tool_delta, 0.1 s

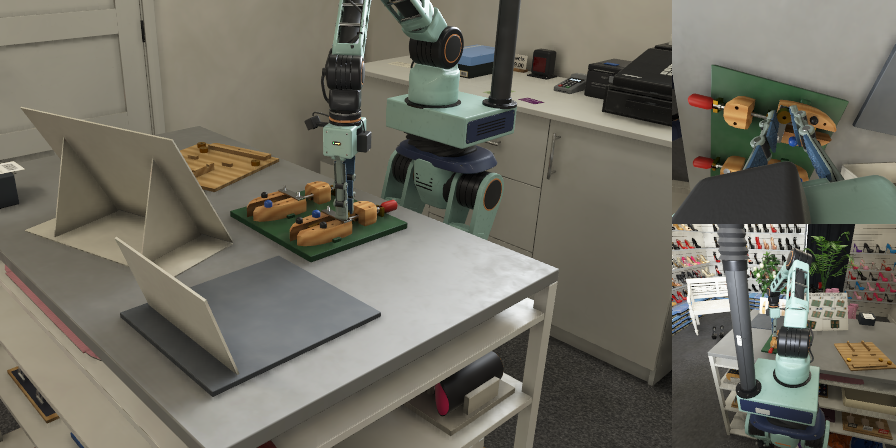R 23 562 1372, 1 100 2, -35 2 -94, 22. Base. Camera 638, 0 40 92, 100 -1 0

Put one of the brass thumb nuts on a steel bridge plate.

R500502503499501500491 B500500500
